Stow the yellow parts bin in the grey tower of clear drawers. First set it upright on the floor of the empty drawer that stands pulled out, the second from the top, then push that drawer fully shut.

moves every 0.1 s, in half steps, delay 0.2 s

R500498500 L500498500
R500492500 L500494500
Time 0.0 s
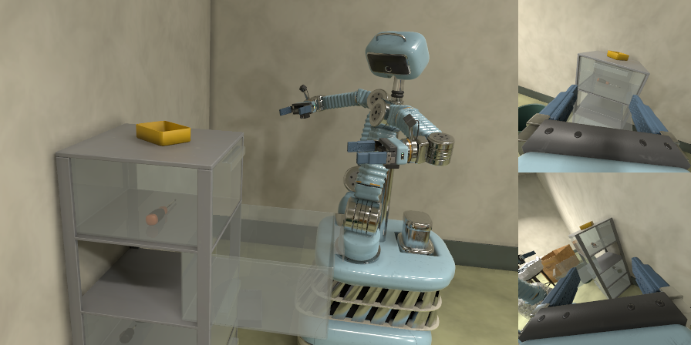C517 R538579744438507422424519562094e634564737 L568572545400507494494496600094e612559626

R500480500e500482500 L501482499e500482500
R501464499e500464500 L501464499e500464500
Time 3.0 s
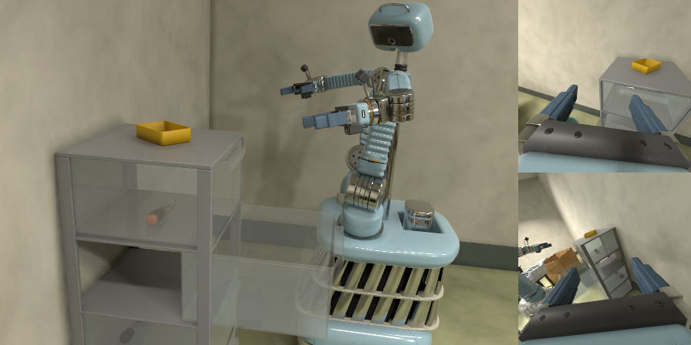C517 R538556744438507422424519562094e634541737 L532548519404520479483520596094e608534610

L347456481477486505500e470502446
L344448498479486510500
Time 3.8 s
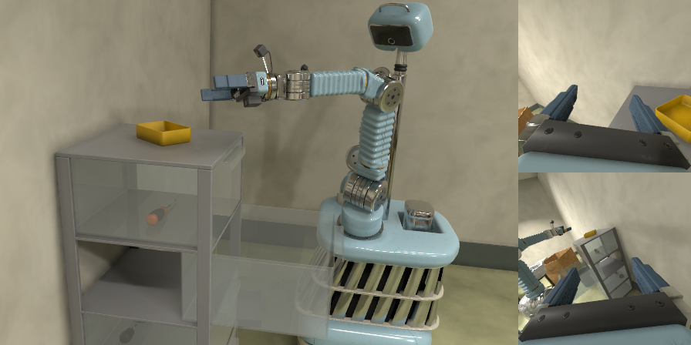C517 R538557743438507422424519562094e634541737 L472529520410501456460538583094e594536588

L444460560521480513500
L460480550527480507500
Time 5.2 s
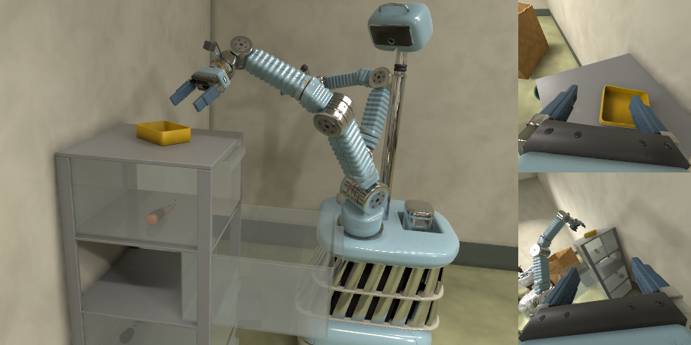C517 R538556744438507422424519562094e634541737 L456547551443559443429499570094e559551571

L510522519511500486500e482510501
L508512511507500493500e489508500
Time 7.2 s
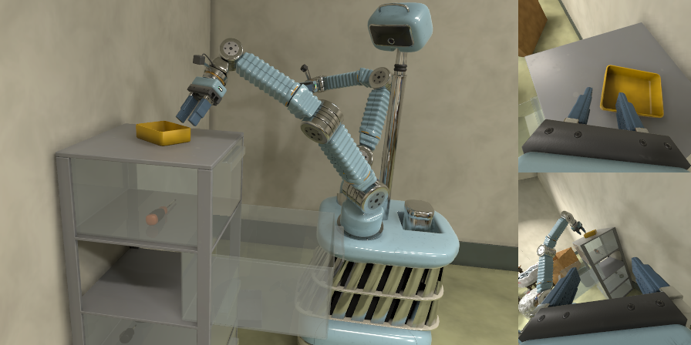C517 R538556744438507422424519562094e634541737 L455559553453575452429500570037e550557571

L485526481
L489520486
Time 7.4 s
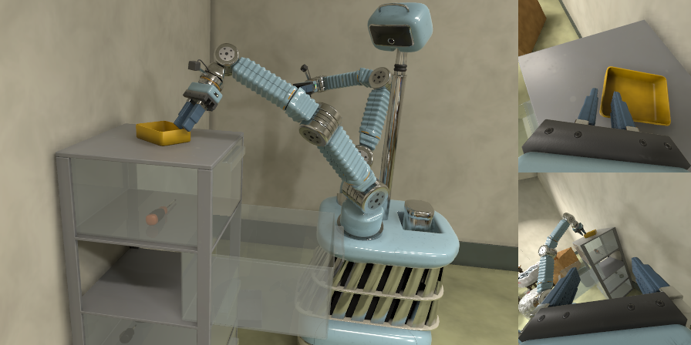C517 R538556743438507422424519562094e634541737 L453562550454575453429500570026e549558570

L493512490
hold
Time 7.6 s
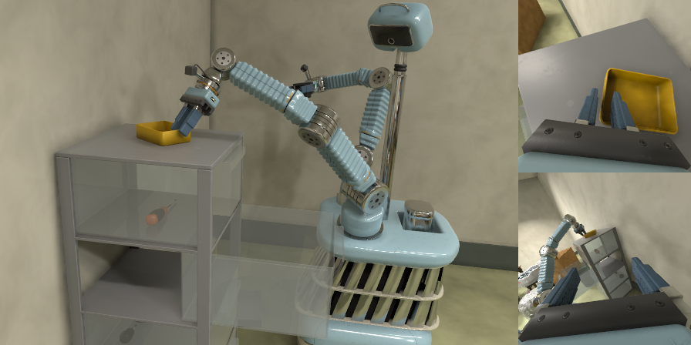C517 R538556744438507422424519562094e634541737 L452565549454575453429500570026e548559568

hold
hold
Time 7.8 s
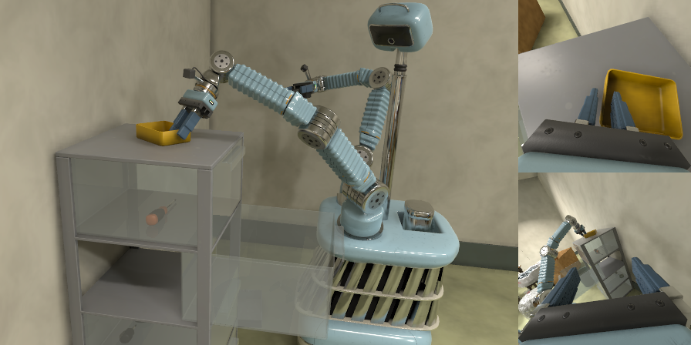C517 R538556743438507422424519562094e634541737 L451566548454575453429500570026e548560568

L501496499500500500474
hold
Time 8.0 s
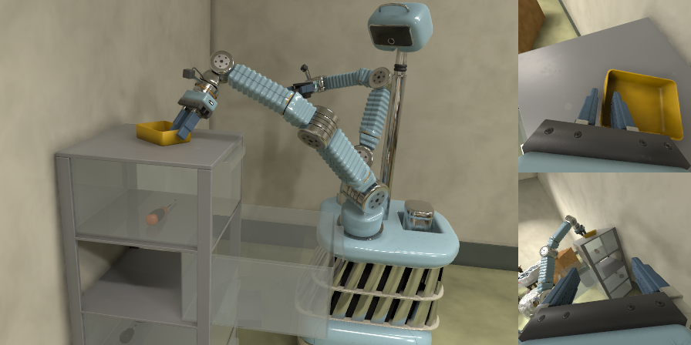C517 R538556743438507422424519562094e634541737 L451566548454575453429500570026e548560568

L501498501
hold
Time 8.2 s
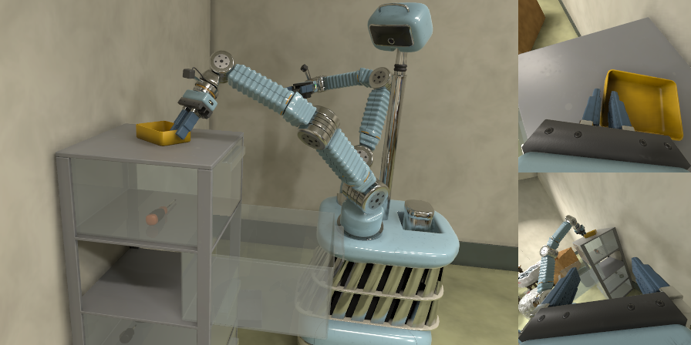C517 R538556743438507422424519562094e634541737 L451566548454575453429500570011e548560568

hold
hold
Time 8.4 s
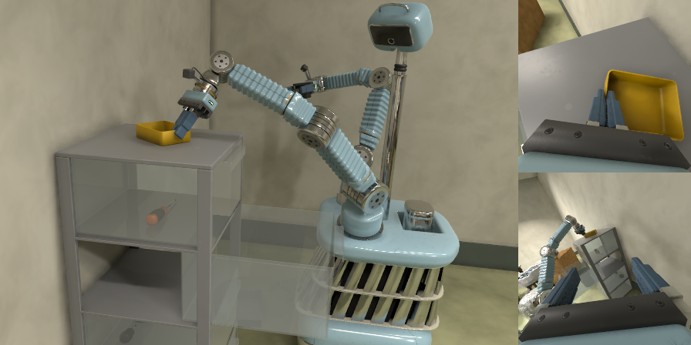C517 R538556743438507422424519562094e634541737 L451566548454575453429500570006e548560568

L503494500
L503488500
L507474504
L513462510
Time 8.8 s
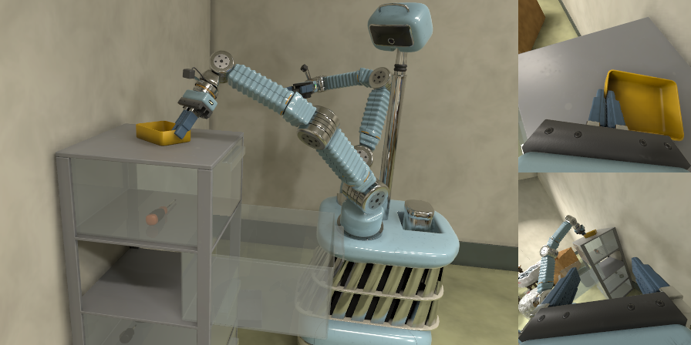C517 R538556743438507422424519562094e634541737 L451566548454575453429500570006e548560568

L521458519
L525462526
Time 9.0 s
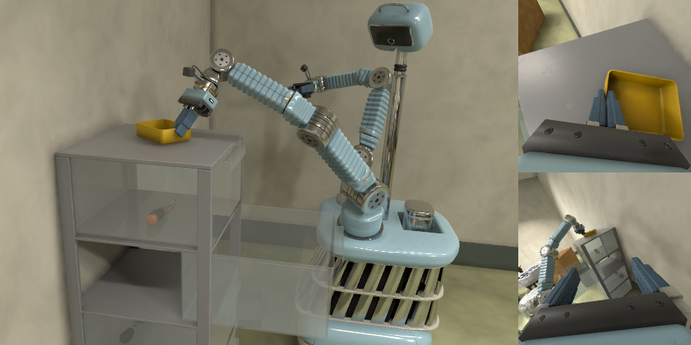C517 R538556743438507422424519562094e634541737 L451564548454575453429500570006e547560569

L527470524
L521482519
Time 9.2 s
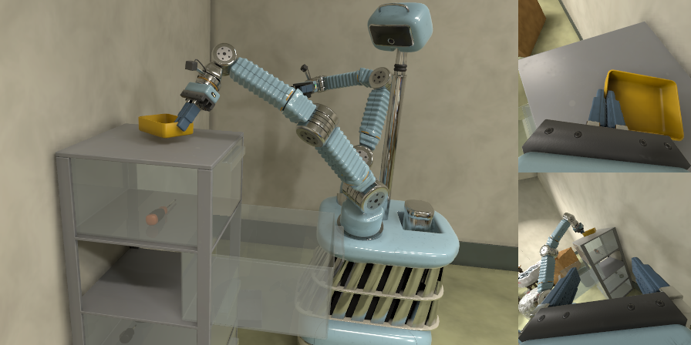C517 R538556743438507422424519562094e634541737 L453560550454575453429500570006e547559571

L513490510
hold
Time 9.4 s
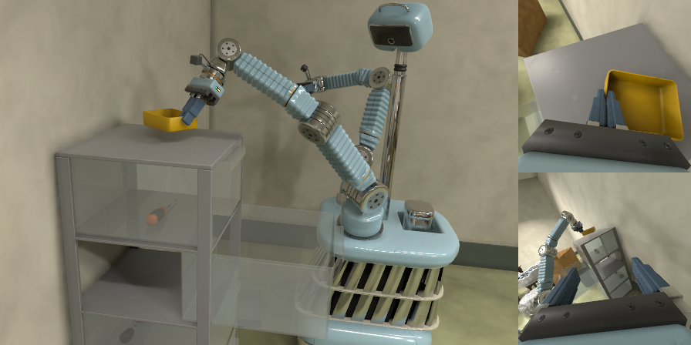C517 R538556744438507422424519562094e634541737 L455557553454575453429500570006e549557572

hold
hold
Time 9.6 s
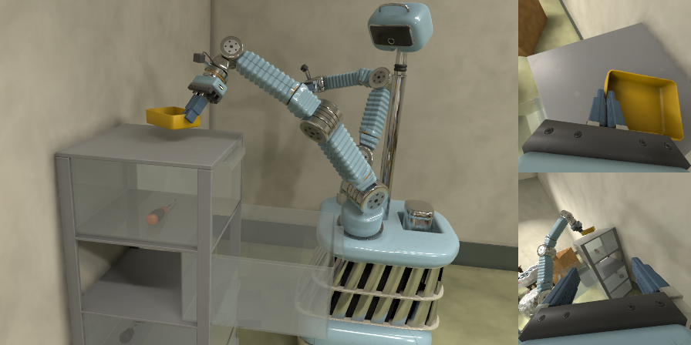C517 R538556744438507422424519562094e634541737 L457557554454575452429500570006e550556572

L513494496501494501500
L526492492501490501500
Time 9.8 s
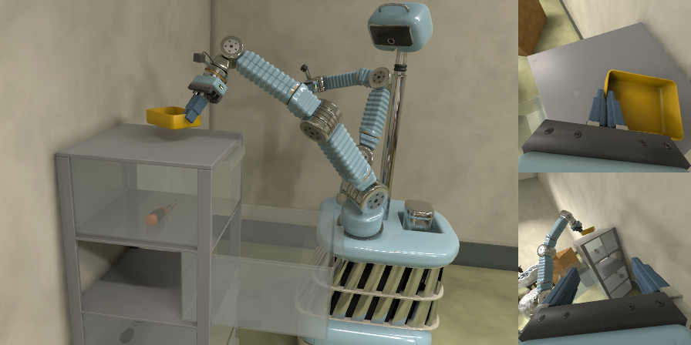C517 R538556744438507422424519562094e634541737 L457557554454575453429500570006e550556572

L538488488500486500500
L547486482500482500500
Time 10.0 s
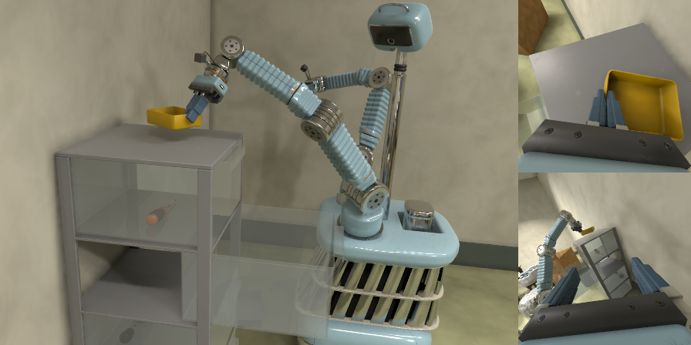C517 R538557744438507422424519562094e634541737 L458556553455575452427500568006e550556572

L563484475500474500500
L575482468500468500500
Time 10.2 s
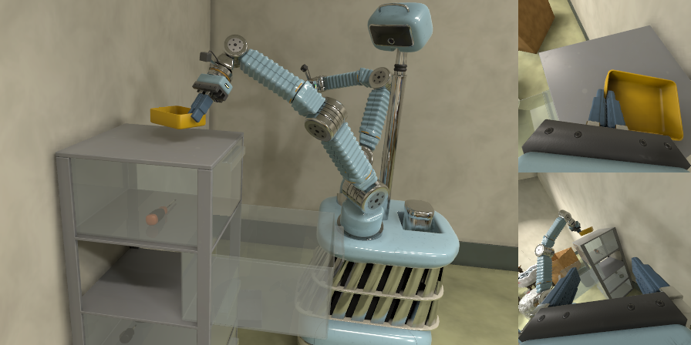C517 R538556743438507422424519562094e634541737 L462555552457575449423500564006e553555571

L585482464500464500500
L588484464501464499500e547480496
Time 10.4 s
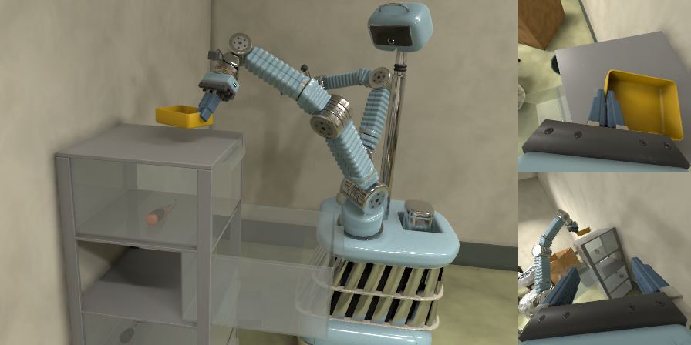C517 R538556743438507422424519562094e634541737 L469554549462575445417500556006e557553570

L591486462501462499500
L588488462500462500500
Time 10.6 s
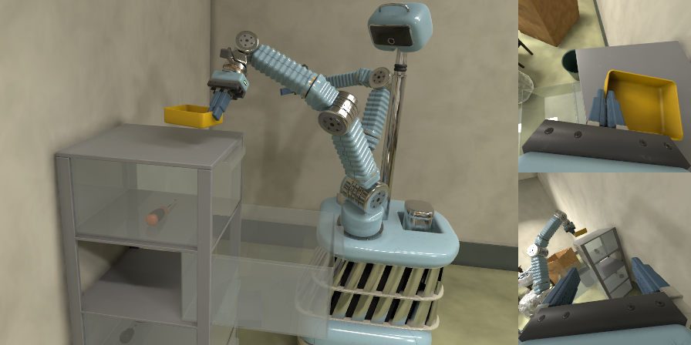C517 R538556744438507422424519562094e634541737 L477552545470575441411500545006e562550570

L590492460500462500500
L590496460500462500500
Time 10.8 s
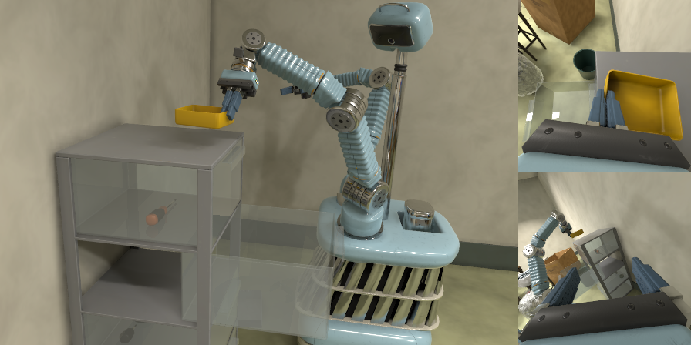C517 R538556743438507422424519562094e634541737 L487551541478575438406500533006e567548570

L587500457500462500500
L584504457500462500500
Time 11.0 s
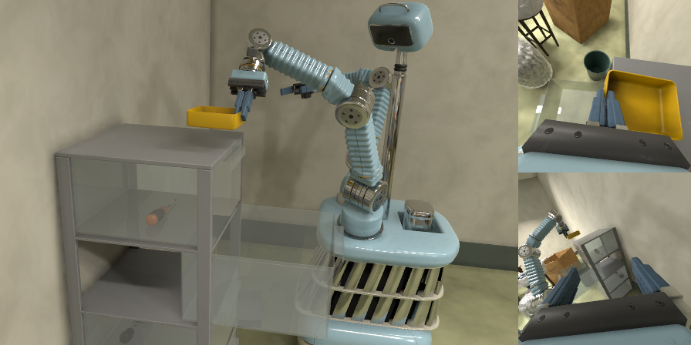C517 R538556744438507422424519562094e634541737 L496551537487575435402500520006e573545572

L583512456501462499500
L581520454501462499500
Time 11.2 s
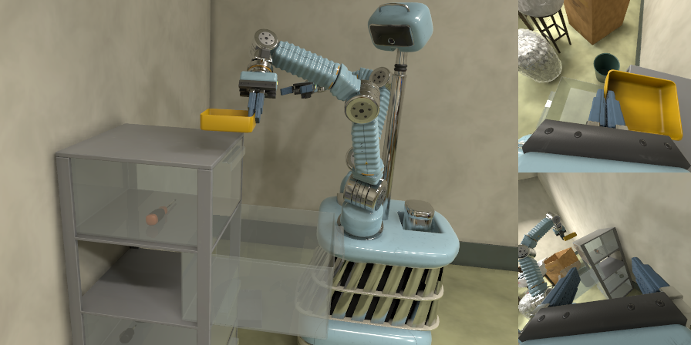C517 R538556744438507422424519562094e634541737 L504551533495575434400500506006e578542575

L577532450500464500500
L573544449500464500500
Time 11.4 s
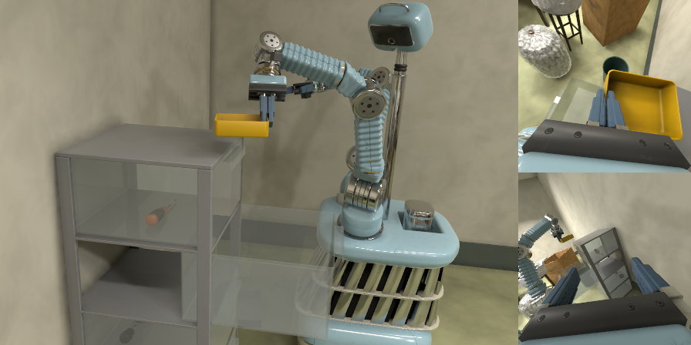C517 R538556744438507422424519562094e634541737 L513553528505575434400500492006e582539579

L564562451500466500500
L550580457500472500500
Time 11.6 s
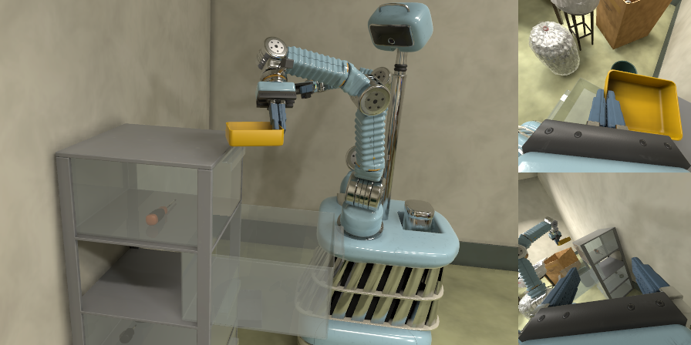C517 R538557744438507422424519562094e634541737 L520557523514575435402500479006e585538583

L536594471500480500500e503496514
L524600488500486500500
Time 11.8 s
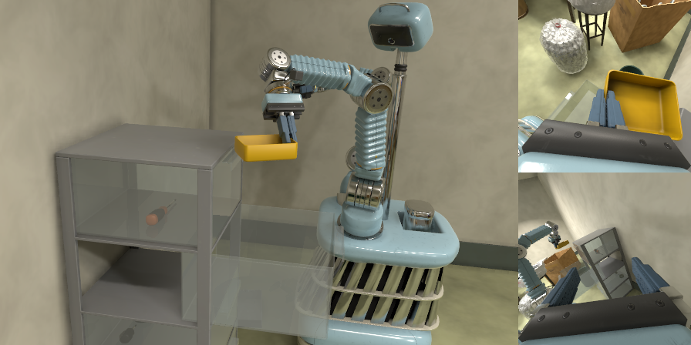C517 R538557744438507422424519562094e634541737 L527565518521575437405500468006e586537585

L515600510
L508600528501500501500
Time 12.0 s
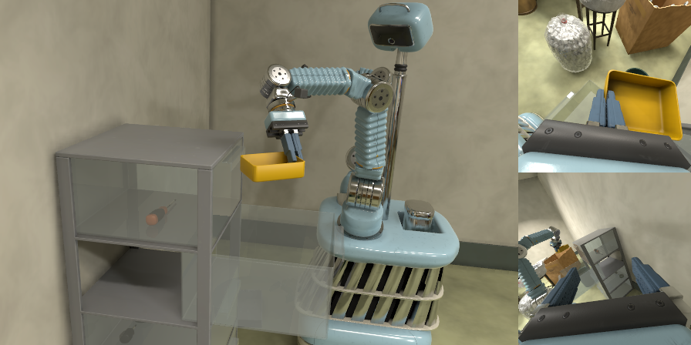C517 R538556743438507422424519562094e634541737 L530575515526575439408500462006e586537586

L502596542501506501500
L497594548501512501500
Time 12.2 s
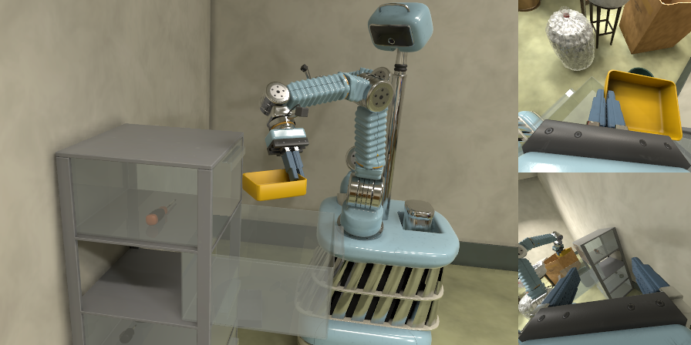C517 R538556743438507422424519562094e634541737 L531586517527575439408500460006e586536587

L492592549501516501500e503496517
L492594549501518501500
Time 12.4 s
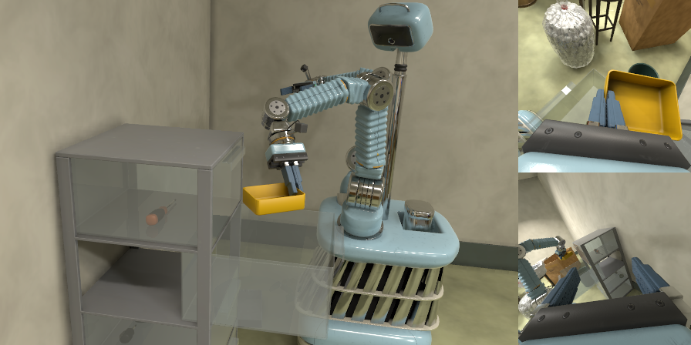C517 R538557744438507422424519562094e634541737 L531597521525575438407500462006e587536589

L491598539500522500500
L490602524501524501500
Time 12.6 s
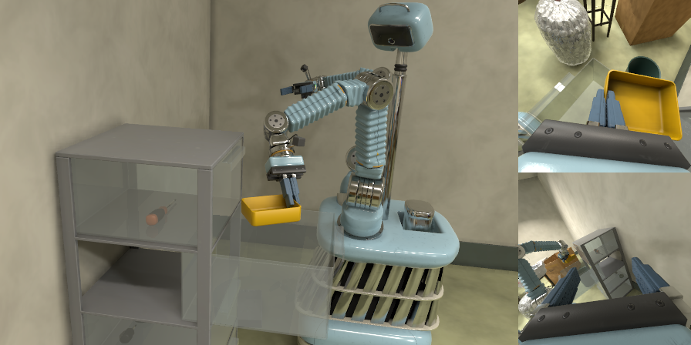C517 R538557744438507422424519562094e634541737 L530607526521575437405500468006e588535591

L490606507501526501500
L490604493501526501500
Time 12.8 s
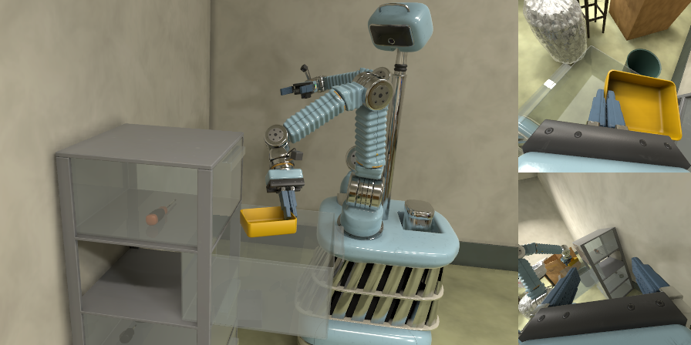C517 R538557744438507422424519562094e634541737 L529617530516574435403500476006e587536590

L490600481500524500500
L490598476500522500500
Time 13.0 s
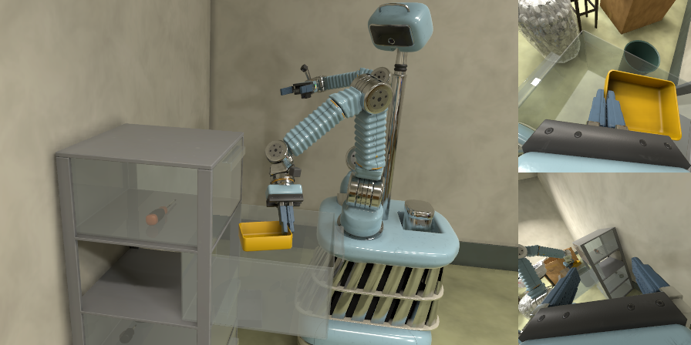C517 R538557744438507422424519562094e634541737 L528629530510575434401500485006e586537585

L492598474501518501500
L492596477501516501500e477562402
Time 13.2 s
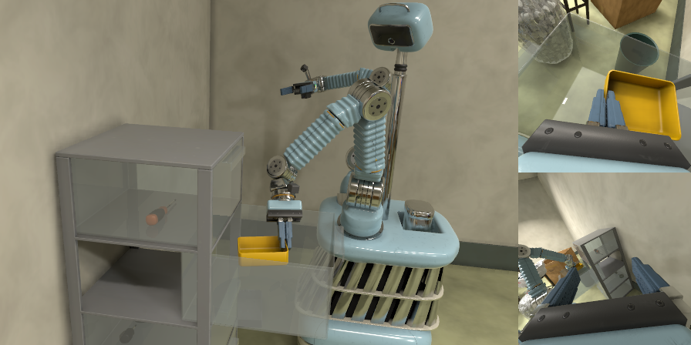C517 R538557744438507422424519562094e634541737 L527640528505575434400500493006e583540576

L493590484500514500500
L494580489499510501500
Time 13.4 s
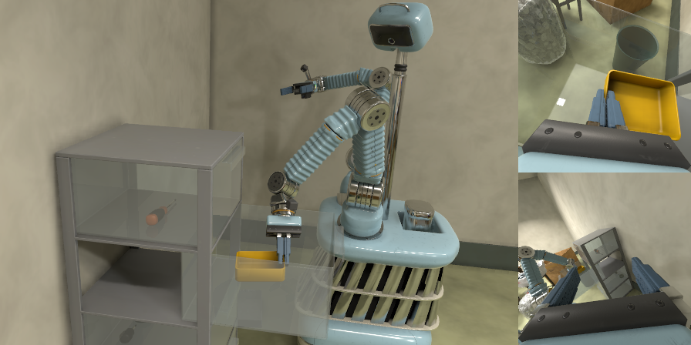C517 R538556744438507422424519562094e634541737 L526650526501575434400500499006e580545567

L496566493499506501500
L497552497
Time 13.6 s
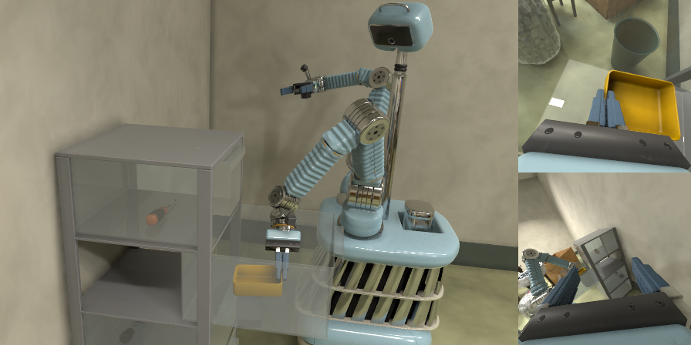C517 R538556743438507422424519562094e634541737 L525660524498575434400500504006e578553557

L500538500500502500500
L500528500
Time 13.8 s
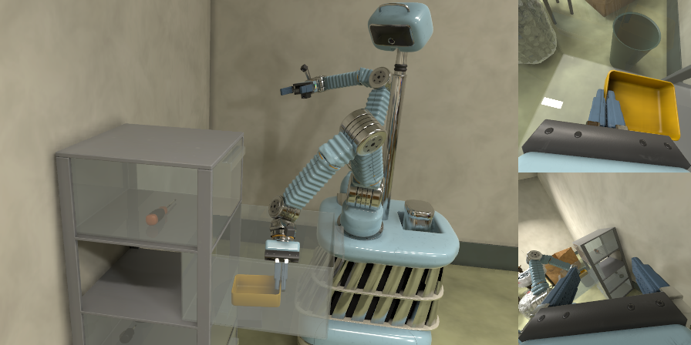C517 R538556743438507422424519562094e634541737 L525667524496575434400500506006e575559550

L500520500
L500514500
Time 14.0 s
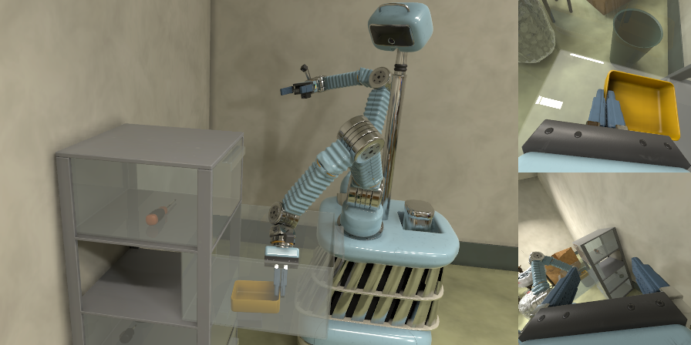C517 R538556743438507422424519562094e634541737 L525671524496575434400500506006e574563547

L501508499
L503504500
